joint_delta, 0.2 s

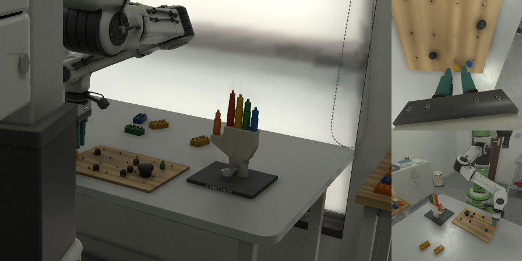R joints 19 86 -117 101 80 -64 0, 816 195 58, 0 0 -100, -100 9 0, 24. Torso joints 414. Base. Camera -857 -365 651, 95 12 -29, 15 -99 6

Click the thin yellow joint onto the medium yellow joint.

R499495497495496502499500 B500500500
